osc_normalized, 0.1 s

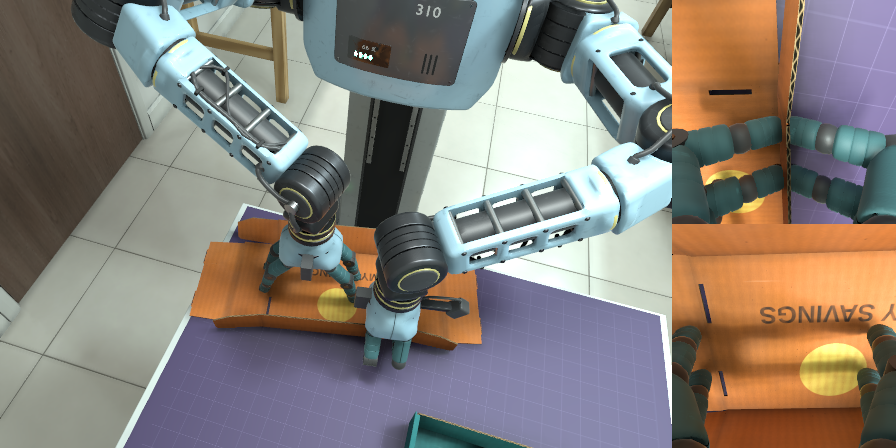R 433 -36 25, 0 -1 -100, -18 98 -1, 112, tips 19 -66 131, 19 67 131, -19 66 131, -19 -66 131. L 484 89 14, 0 -1 -100, 99 16 0, 0, tips 19 5 107, 19 -6 107, -19 -5 107, -19 7 107. Base. Camera 787 74 677, -58 -13 -81, -28 96 5

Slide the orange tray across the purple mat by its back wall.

[0.000, 0.041, 0.000, 0.012, -0.012, -0.045, -1.00, 0.000, 0.000, 0.000, 0.000, 0.000, 0.000, 0.000, 0.000, 0.000, 0.000, 0.000, 0.000, 0.035, 0.026, -0.005, -0.001, -0.001, -0.056, 1.00, 0.000, 0.000, 0.000, 0.000, 0.000, 0.000, 0.000, 0.000, 0.000, 0.000, 0.000, 0.000, 0.000, 0.000, 0.000]
